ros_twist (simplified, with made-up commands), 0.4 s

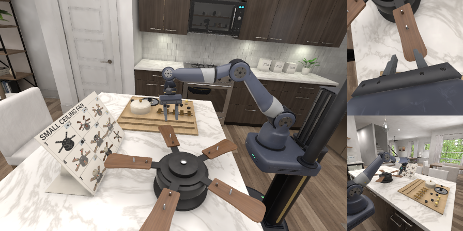R 650 61 175, -13 39 -91, 96 28 -2, 46. Base. Camera 639 844 614, 0 -88 -47, -100 -4 7

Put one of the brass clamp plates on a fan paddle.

twist: {linear: {x: -0.007, y: -0.273, z: -0.063}, angular: {x: -0.31, y: -0.04, z: -0.19}}
gripper: {position: 0.046}
cmd_vel: {linear: {x: 0.000, y: 0.000}, angular: {z: 0.000}}
